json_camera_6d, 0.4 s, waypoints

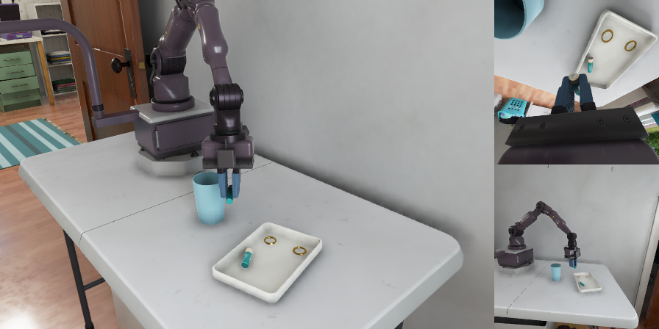R -34 49 819, 3 96 28, 100 0 -8, 12. Camera 1246, -2 -92 -40
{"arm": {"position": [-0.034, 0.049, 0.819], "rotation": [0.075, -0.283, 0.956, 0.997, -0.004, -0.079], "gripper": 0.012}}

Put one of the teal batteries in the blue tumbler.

{"arm": {"position": [-0.087, 0.000, 0.924], "rotation": [0.110, -0.397, 0.911, 0.994, 0.022, -0.111], "gripper": 0.000}}
